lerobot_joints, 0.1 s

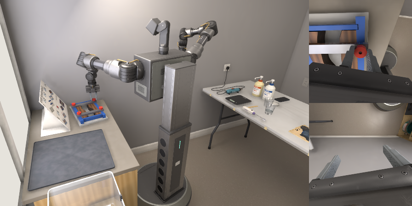R joints -10 123 8 121 -69 25 131, 364 -505 336, 0 0 -100, 0 100 0, 110. L joints 93 22 -126 69 -58 15 -59, 618 274 85, 0 0 -100, -34 -94 0, 30. Torso joints 790. Base. Camera -939 873 869, 69 -57 -45, -62 -78 4
{"right_j1.pos": -10.2, "right_j2.pos": 122.9, "right_j3.pos": 8.4, "right_j4.pos": 121.1, "right_j5.pos": -69.0, "right_j6.pos": 25.5, "right_j7.pos": 131.4, "right_grip.pos": 100, "left_j1.pos": 93.3, "left_j2.pos": 21.7, "left_j3.pos": -125.5, "left_j4.pos": 69.1, "left_j5.pos": -58.5, "left_j6.pos": 14.5, "left_j7.pos": -59.2, "left_grip.pos": 27, "t1.pos": 789.6, "forward.pos": 0.0, "left.pos": 0.0, "turn_left.pos": 0.0}

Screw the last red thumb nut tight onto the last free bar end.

{"right_j1.pos": -10.1, "right_j2.pos": 123.1, "right_j3.pos": 8.5, "right_j4.pos": 121.0, "right_j5.pos": -69.1, "right_j6.pos": 25.8, "right_j7.pos": 131.4, "right_grip.pos": 100, "left_j1.pos": 93.7, "left_j2.pos": 21.5, "left_j3.pos": -126.6, "left_j4.pos": 69.5, "left_j5.pos": -57.5, "left_j6.pos": 15.0, "left_j7.pos": -89.1, "left_grip.pos": 0, "t1.pos": 788.5, "forward.pos": 0.1, "left.pos": 0.0, "turn_left.pos": 0.0}
